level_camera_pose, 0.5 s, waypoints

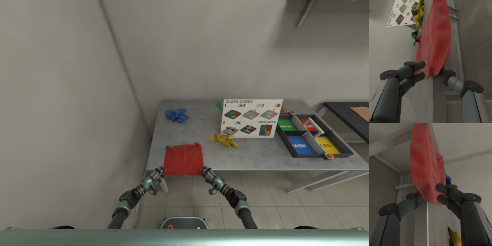R 118 797 287, -67 23 70, 0 -95 31, 20, tips 0 -18 145, 12 17 146, -12 19 146. L -134 798 285, 67 23 71, 0 95 -31, 20, tips 0 19 145, 12 -17 147, -12 -17 146. Base. Head 0 49. Camera 1610, 0 75 66, 100 0 0
R529699322433523570500405531020t500500500i500500500m500500500 L467699321567523571500595469020t500500500i500500500m500500500 B500500500 E500500

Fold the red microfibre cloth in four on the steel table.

R529700321433523570500405531007t500505500i500497500m500496500 L467700321567523571500595469004t500495499i500505499m500505499
